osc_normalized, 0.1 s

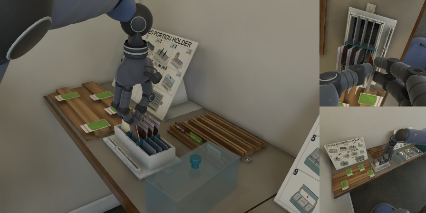R 656 -168 128, -2 10 -99, -97 -25 0, 0, tips 0 -12 175, 15 11 177, -15 8 177. Base. Camera 343 -853 518, 45 78 -44, 86 -50 -1

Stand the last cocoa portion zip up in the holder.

[0.001, -0.002, -0.052, 0.000, 0.000, 0.000, 1.00, 0.000, 0.000, 0.000, 0.000, 0.000, 0.000, 0.000, 0.000, 0.000, 0.000, 0.000, 0.000]
